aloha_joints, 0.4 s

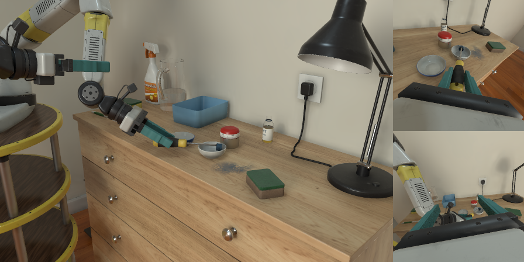R joints 37 9 -2 143 86 75 17, 485 -164 292, 66 74 -16, 75 -65 9, 110. L joints -9 51 19 126 34 -63 153, 654 -34 48, 85 -1 -52, -2 -100 0, 32. Camera 795 -1042 445, -5 94 -34, 100 5 0
[-0.164, 0.897, 0.325, 2.206, 0.587, -1.096, 2.664, 0.30, 0.648, 0.162, -0.039, 2.495, 1.500, 1.303, 0.297, 1.00]

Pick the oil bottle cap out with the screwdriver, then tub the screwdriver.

[-0.165, 1.038, 0.307, 2.204, 0.444, -1.376, 2.751, 0.21, 0.648, 0.162, -0.039, 2.495, 1.499, 1.303, 0.297, 1.00]
